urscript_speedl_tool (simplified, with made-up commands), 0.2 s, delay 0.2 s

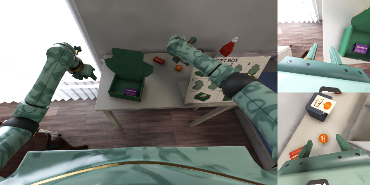R 275 478 510, 48 78 39, 65 -3 -76, 79. L -267 461 361, 4 96 26, 98 2 -20, 41. Base. Camera 583, 0 87 50, 100 0 0

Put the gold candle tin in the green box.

right: speedl(in_tool([-0.048, -0.004, 0.068, 0.00, 0.00, 0.00]), a=5)
right: rq_move(73)
left: speedl(in_tool([0.000, 0.000, 0.000, 0.00, 0.00, 0.00]), a=5)
left: rq_move(160)
set_base([0.000, 0.000, 0.00])
